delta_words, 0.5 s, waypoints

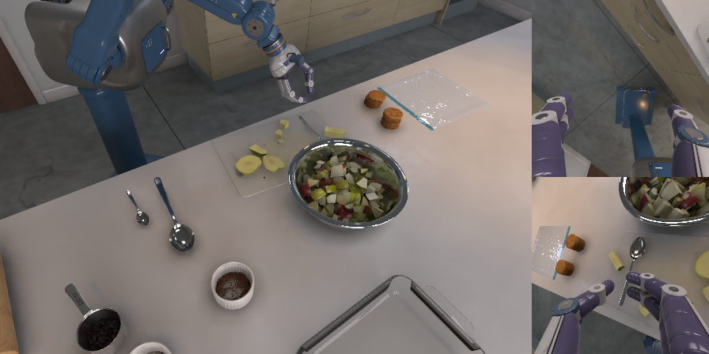R 118 579 828, 56 83 -9, -64 36 -68, 16, tips 0 -17 146, 12 16 146, -12 16 147. L 47 474 1250, 0 100 0, -23 0 -97, 126, tips 0 75 145, 12 -74 147, -12 -74 147. Camera 736, 1 75 66, 100 -1 0

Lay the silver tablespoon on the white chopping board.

R up 12 near 3 tipnear 3 cw 1 open 1i500500500m500500500 L right 1
